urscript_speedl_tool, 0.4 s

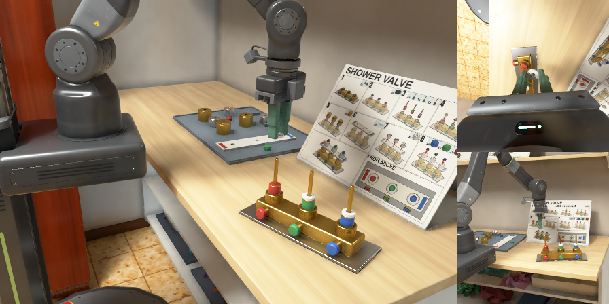R 111 278 791, 0 100 1, 68 -1 74, 24. Base. Camera 1258, 1 38 92, 100 -2 0

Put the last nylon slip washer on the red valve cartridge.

speedl(in_tool([-0.055, -0.074, -0.021, 0.00, 0.00, 0.05]), a=5)
rq_move(213)
set_base([0.000, 0.000, 0.000])
